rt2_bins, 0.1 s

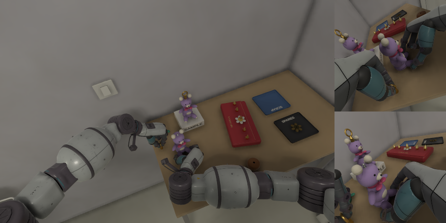R 565 352 18, 55 45 -71, 64 -77 1, 39, tips 23 18 153, 22 99 154, 9 55 79. L 595 468 40, -1 0 -100, -60 80 0, 0, tips 22 -48 154, 25 -65 155, 9 -54 93. Base. Camera 128 224 872, 61 22 -76, 15 -98 -16

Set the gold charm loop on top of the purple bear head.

0 128 128 128 128 128 128 205 128 128 128 128 128 128 128 128 128 128 128 128 128 128 128 255 128 127 127 128 130 127 128 128 127 128 128 128
